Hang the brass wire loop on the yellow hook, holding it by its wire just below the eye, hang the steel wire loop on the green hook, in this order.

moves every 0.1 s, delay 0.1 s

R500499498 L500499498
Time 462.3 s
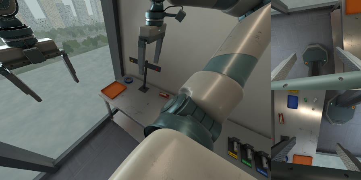C543 R515556348500600500440500420128e599499340 L421563314500600500560500580128e387496236

hold
R499500497499500501500
R497502496498501502500
R495504494495502504500e502505502
R493506492493502505500e502506502
R489507490491503507500e503508503
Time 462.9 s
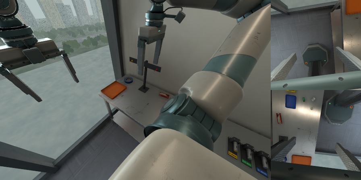C543 R514557347498600497439496421128e600500341 L421563314500600500560500580128e387496236

R486508488489504508500e504513506
R483509486487505510500e505516507
R480509485485506512500e506518507
R476508485483507513500e506520508
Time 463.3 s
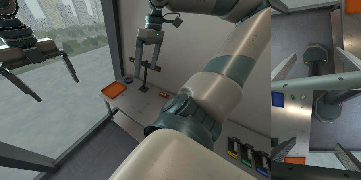C543 R510560344488598485437481425128e601503342 L421562314500600500560500580128e387496236

R473506485481509514500e506522509
R470504485479510515500e505525510
R467502487478512516500e506527510
R464499490476513517500e505529511
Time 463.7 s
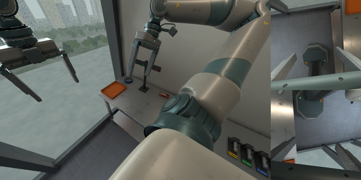C543 R501563339471589466435455439128e603511344 L421563314500600500560500580128e387496236

R462497494475515517500e503530512
R460495499474516517500
R459494504473518516500
R458494511473520515500
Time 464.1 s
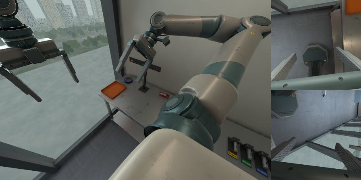C543 R488563337448568449439428467128e605521348 L421563314500600500560500580128e387496236

R458496517472521513500e497533514
R458499524471522511500e494535516
R459504530471523509500e493536516
R460511536471524507500e490533516
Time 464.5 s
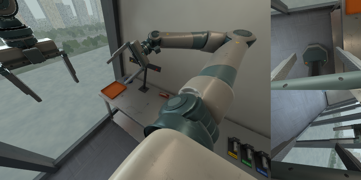C543 R473561343426539445448415509128e604532353 L421563314500600500560500580128e387496235

R462519539471525504500e490532515
R464528542472526501500e487529515
R467537543472526497500e484528516
R470547543473525494500e483526516
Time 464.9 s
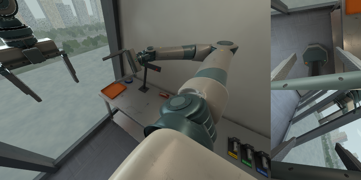C543 R459567356410517459462423551128e600543358 L421563314500600500560500580128e387496235

R474556540474524492500e481524517
R478565536476524489500e479522515
R483573532477523486500
R488578526478521484500
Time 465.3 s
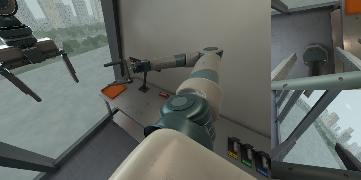C543 R449585371403516481476447582128e594551363 L421562314500600500560500580128e387496235

R494581520480520482500e479519514
R500584514482519480500e479516513
R507583509484517479500
R512581504486515479500
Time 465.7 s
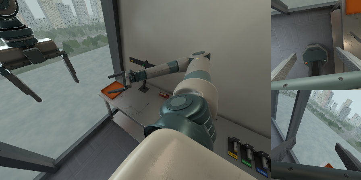C543 R446614379406533498489474596128e587558367 L421563314500600500560500580128e387496235

R518579501487514478500
R522575498489513478500
R525569495491511478500
R527561493492510479500
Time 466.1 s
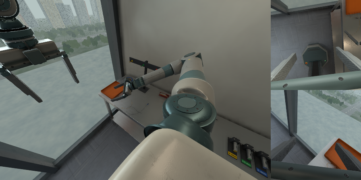C543 R451641381417556507502491600128e580561371 L421563314500600500560500580128e387496235

R528554492493508480500
R529547492494507481500
R528540493495506483500
R526533494496506485500
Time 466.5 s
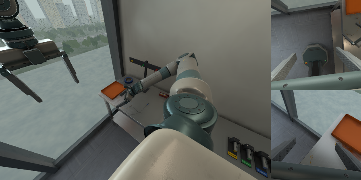C543 R461662379434574509511498599128e575562374 L421563314500600500560500580128e387496235

R523526495497504488500e488501505
R519520495498503490500e489499505
R515514496499502492500e491499504
R510509497e492500503
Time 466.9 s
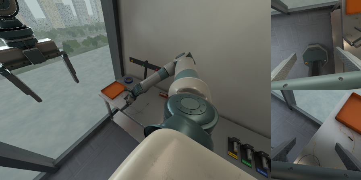C543 R469672378446584509517500599128e572562375 L421563314500600500560500580128e387496235

R506505497500501497500
hold
hold
hold
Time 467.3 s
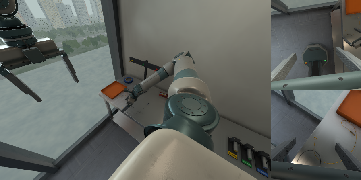C543 R472674378451587509518500598128e570561375 L421562314500600500560500580128e387496235

hold
hold
R500498498
hold
R500497498
R500498498
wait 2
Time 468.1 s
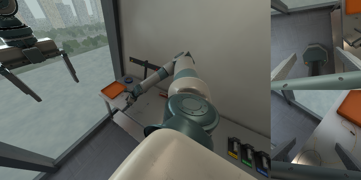C543 R472674377451587509518500598128e571561375 L421562314500600500560500580128e387496235

R500500498499500497460
R500502498499500493460
R500503499498500488460
R501505499497500483460e471499510
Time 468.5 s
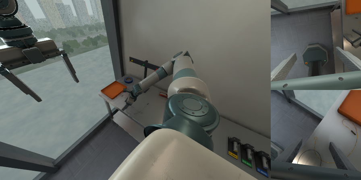C543 R471674377455589508518500598087e569561376 L421562314500600500560500580128e387496235

R502505498496500480460e464499511
R502506496496499479466e457497512
R502505497496499479500
R502505497496499479500
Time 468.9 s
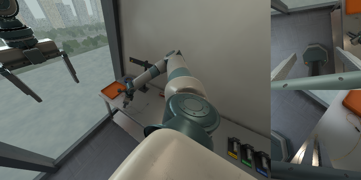C543 R472677377476597504518500598013e558561379 L421563314500600500560500580128e387496235

R502506497497500481500
R502508497497500484500e460505505
R501510498498500490500e474511502
R501511499499500495500e487514500
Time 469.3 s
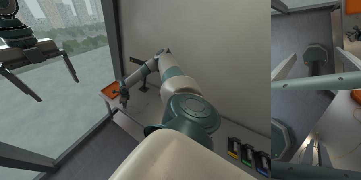C543 R473679377497600500518500598013e543559382 L421563314500600500560500580128e387495235

R501510499
R501507499
R500505499
R500504499
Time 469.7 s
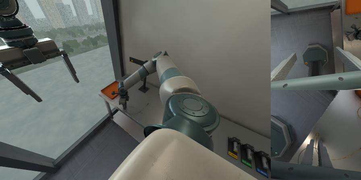C543 R473683377500600500518500598013e540563382 L421563314500600500560500580128e387496235

R500503499
hold
hold
hold
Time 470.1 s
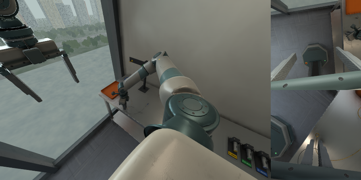C543 R473684377500600500518500598013e539564383 L421563314500600500560500580128e387496236

R500501499
R500500499500500500497
R500499499
R500499498500500500497
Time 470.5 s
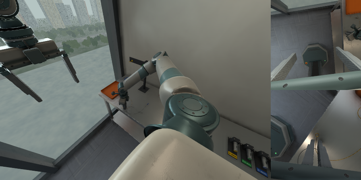C543 R473684377500600500518500598010e539564382 L421563314500600500560500580128e387496236

hold
R501499498500500500497
hold
hold
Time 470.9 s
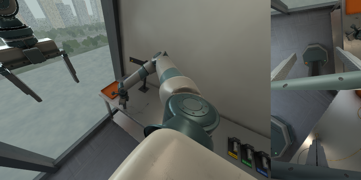C543 R473684377500600500518500598000e540564382 L421563314500600500560500580128e387496235

R500497500
R498495502
R494492507
R491491511
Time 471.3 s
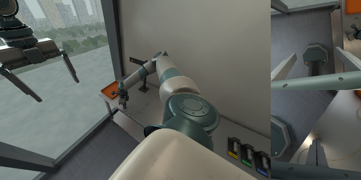C543 R473683377500600500518500598000e540563382 L421563314500600500560500580128e387496235

R489487513
R490485512
R492484508
R495486504
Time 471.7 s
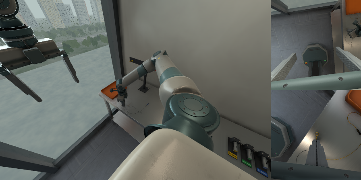C543 R469679382500600500518500598000e538562382 L421563314500600500560500580128e387496235

R498490501
hold
hold
hold
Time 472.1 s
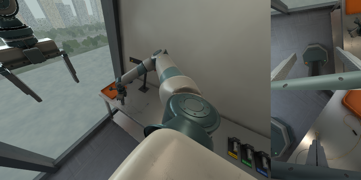C543 R468676383500600500518500598000e538561383 L421563314500600500560500580128e387496235

R500494500501500501500
R501489501501501501500
R501480503501502502500
R502474504501503503500
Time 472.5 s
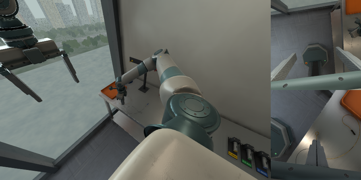C543 R468674383499600500518500598000e540560382 L421563314500600500560500580128e387496235

R501465506502504504500e518484499
R501457509502505506500
R502449512503507507500
R504443516504508507500
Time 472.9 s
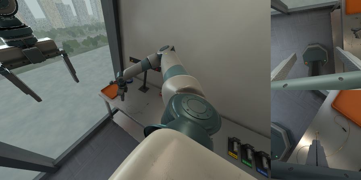C543 R468662386494600503523499597000e546555382 L421562314500600500560500580128e387495235

R505438520504509507500
R506436524504510508500
R508437528505511508500e534488490
R509438532505512508500e530488490
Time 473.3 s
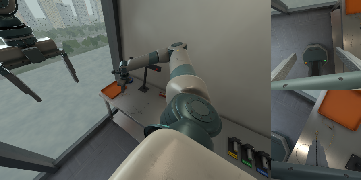C543 R470641394485598509534497594000e559550379 L421562314500600500560500580128e387495235

R511440536506512508500e527489490
R512443540506513508500
R513447544507513508500
R515450548507514507500
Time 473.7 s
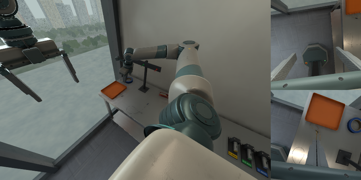C543 R473621407477596518548495588000e570546376 L421563314500600500560500580128e387496235

R516456551507514506500
R516461550506514506500
R515469547506513505500
R514475542505511504500
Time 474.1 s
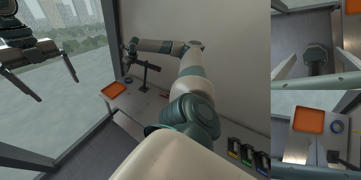C543 R479607424473592528562494578000e575546373 L421563314500600500560500580128e387496235

R512481535505509503500
R510486528504507502500
R508490521503506501500
R505492514502504501500
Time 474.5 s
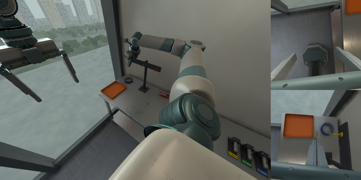C543 R482601437473590535570493571000e576546373 L421563314500600500560500580128e387496235

R503495507
hold
hold
hold
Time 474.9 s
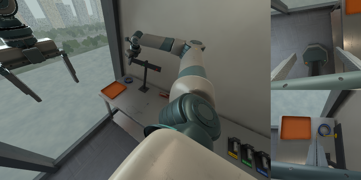C543 R483599440474589537572493569000e576545373 L421563314500600500560500580128e387496235

hold
hold
hold
hold
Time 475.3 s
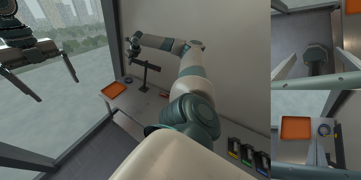C543 R483599440474589537572493569000e576545373 L421563314500600500560500580128e387496235

hold
hold
hold
hold
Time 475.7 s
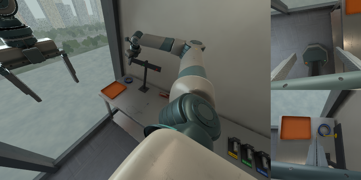C543 R483599440474589537572493569000e576545373 L421563314500600500560500580128e387496235

hold
hold
hold
hold
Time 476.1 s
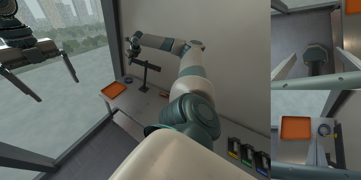C543 R483599440474589537572493569000e576545373 L421563314500600500560500580128e387496235

hold
hold
R504499499
R507499501
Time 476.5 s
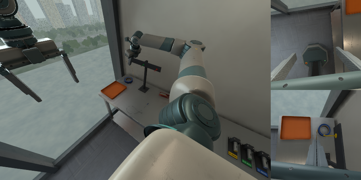C543 R483599440474589537572493569000e576545373 L421563314500600500560500580128e387496235

R512500502
R514500503
R513502504
R510503504
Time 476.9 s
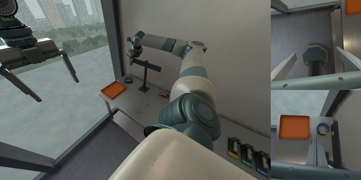C543 R487600441474589537572493569000e578546372 L421563314500600500560500580128e387496235

R507505505
R506505505
R506506505
R506505505
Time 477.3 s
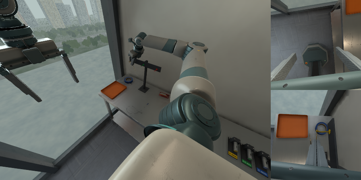C543 R490602444474589537572493569000e579547372 L421563314500600500560500580128e387496235

R507504505
R508502506
R507500506
R506499506501500500500
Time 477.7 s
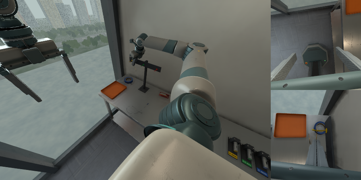C543 R492604446474589537572493569000e579548372 L421563314500600500560500580128e387496235

R504499503
hold
hold
hold
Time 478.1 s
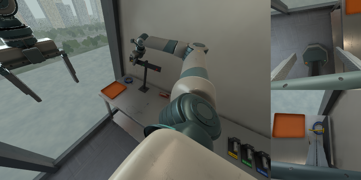C543 R493604448474589538572492569000e580548371 L421563314500600500560500580128e387496235

hold
hold
hold
hold
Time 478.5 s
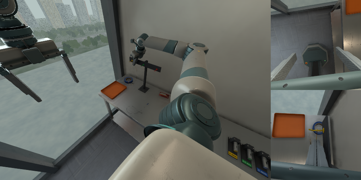C543 R493604448474589538572492569000e580548371 L421563314500600500560500580128e387496235

hold
hold
hold
hold
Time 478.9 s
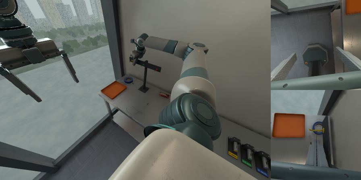C543 R493604448474589538572492569000e580548371 L421563314500600500560500580128e387496235

hold
hold
hold
hold
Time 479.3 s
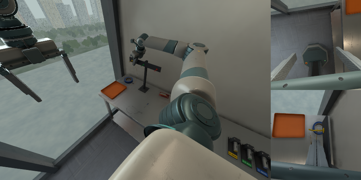C543 R493604448474589538572492569000e580548371 L421563314500600500560500580128e387496235

hold
hold
hold
hold
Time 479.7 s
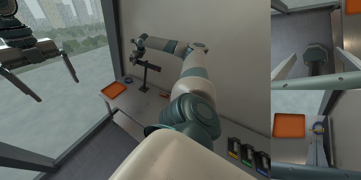C543 R493604448474589538572492569000e580548371 L421563314500600500560500580128e387496235

R501498499500500500509
hold
hold
R500498498
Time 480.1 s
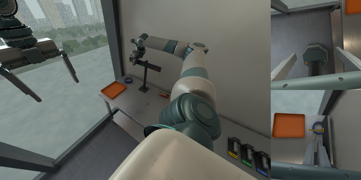C543 R494604448474589538572492569009e580548371 L421563314500600500560500580128e387496235

hold
hold
hold
hold
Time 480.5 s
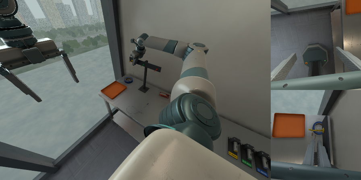C543 R493604448474589538572492569009e580548371 L421563314500600500560500580128e387496235

hold
hold
hold
hold
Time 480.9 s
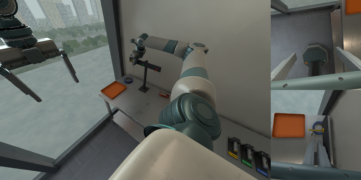C543 R493604448474589538572492569009e580548371 L421563314500600500560500580128e387496235

hold
hold
hold
hold
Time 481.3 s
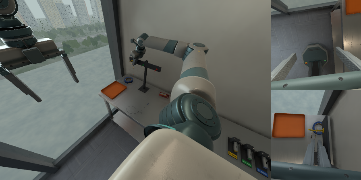C543 R493604448474589538572492569009e580548371 L421563314500600500560500580128e387496235

hold
hold
hold
hold
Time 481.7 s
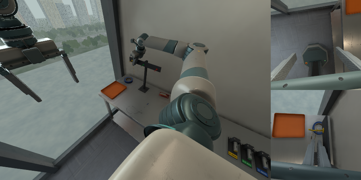C543 R493604448474589538572492569009e580548371 L421563314500600500560500580128e387496235

hold
hold
hold
hold
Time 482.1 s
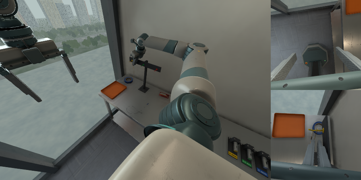C543 R493604448474589538572492569009e580548371 L421563314500600500560500580128e387496235

hold
hold
hold
hold
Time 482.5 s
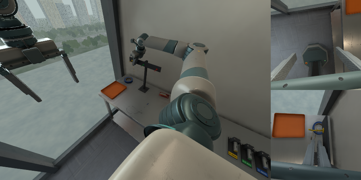C543 R493604448474589538572492569009e580548371 L421563314500600500560500580128e387496235

hold
R500498497500501500500
R497497489499504500500
R494497478499509499500
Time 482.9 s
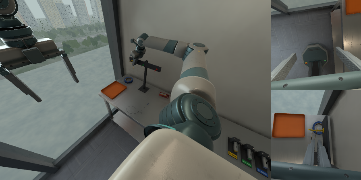C543 R493604447474589538573492568009e580548371 L421563314500600500560500580128e387496235

R491500462497518498500
R491504449495526497505e488493505
R494511441493533497500e485492507
R499517440493537498500e481491508
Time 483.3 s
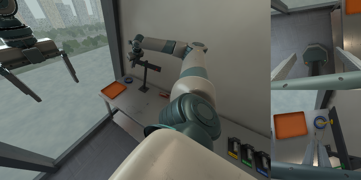C543 R491605435484591539586493551014e579547372 L421563313500600500560500580128e387496235

R504525441492540499500e482495508
R507529443491541499500
R509533445491541500500
R510535448491541501500
